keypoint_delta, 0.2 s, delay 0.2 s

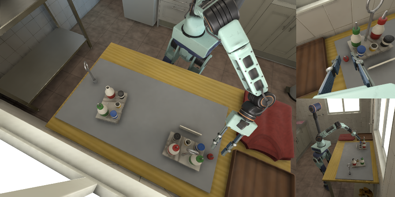R 350 691 76, -38 71 -60, -85 -1 53, 40. Base. Camera 803, 2 90 43, 100 -2 0

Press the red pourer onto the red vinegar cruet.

R504521493500500498500500498 B500500500
